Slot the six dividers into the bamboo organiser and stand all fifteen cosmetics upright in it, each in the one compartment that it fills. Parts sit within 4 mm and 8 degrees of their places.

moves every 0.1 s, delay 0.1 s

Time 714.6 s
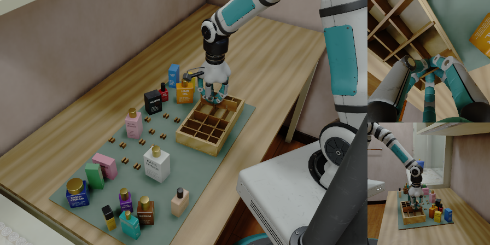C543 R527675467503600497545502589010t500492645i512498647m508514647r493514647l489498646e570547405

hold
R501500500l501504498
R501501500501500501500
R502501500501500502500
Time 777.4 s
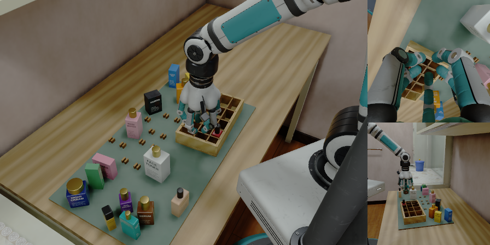C543 R511659416501600501436500577029t500478646i521493646m513518646r487518646l479493646e583537376

R456497458499495501500
R456499458499495500500
R456502458499495500500
R456505459499495501500
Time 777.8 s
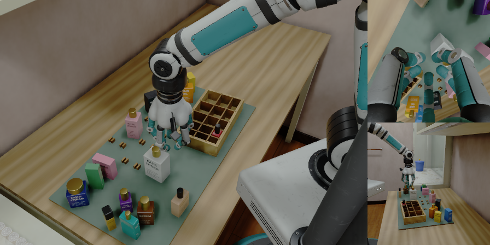C543 R492657398501600501430500572029t500478646i521493646m513518646r487518646l479493646e574538376

R457508459499496501500
R459511460499496501500
R464516466499496501500
R472519473500497501500
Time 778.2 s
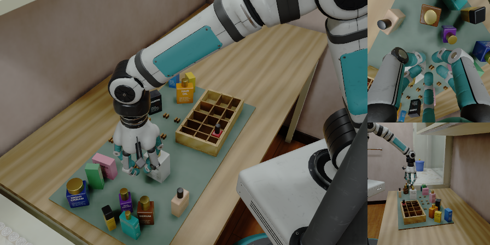C543 R473660381501600500426500567029t500478646i521493646m513518646r487518646l479493646e559543373

R483519484500498501500
R492515492
R498508498
hold
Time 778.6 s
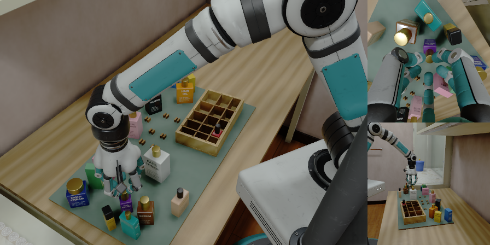C543 R465668373501600500423500564029t500478646i521493646m513518646r487518646l479493646e549548371

hold
hold
R501508500
R501515500t500501500i499500500m500499500r501499500l501501500
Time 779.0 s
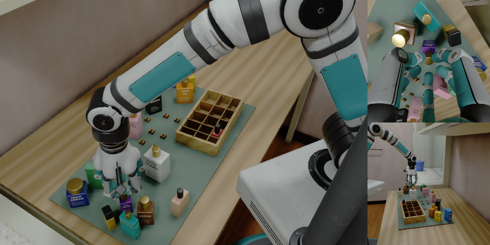C543 R464669373500600500423500564029t500478646i521493646m513518646r487518646l479493646e549548371

R501517500t500504500i496501500m498496500r503497500l504502500
R501513501
R501508501t500504500i496501500m497496500r503496500l505501500
R501502500t500504500i496502500m497496500r502496500l505501500
